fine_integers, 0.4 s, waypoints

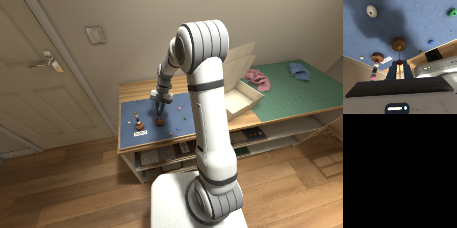R 469 171 897, -46 22 -86, -42 -91 -1, 17. Camera 0 143 1456, 63 -6 -77, -9 -100 0
46941,17130,89732,-28513,6167,7768,1678

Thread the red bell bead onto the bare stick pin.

47042,17157,85054,-28514,6172,7722,930
